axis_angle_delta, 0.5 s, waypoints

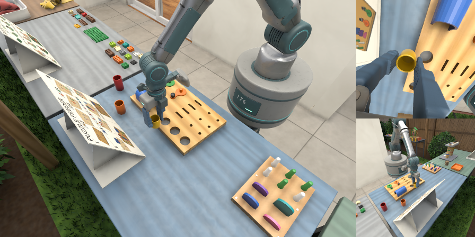R 568 -146 90, -1 0 -100, -100 1 1, 41. Base. Camera 853 294 729, -42 -47 -78, -76 65 1

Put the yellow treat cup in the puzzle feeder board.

position: -5.6 11.6 0.6; rotation: 0.79 0.61 0.06 0.7; gripper: 3.4
base: 0.0 0.0 0.0
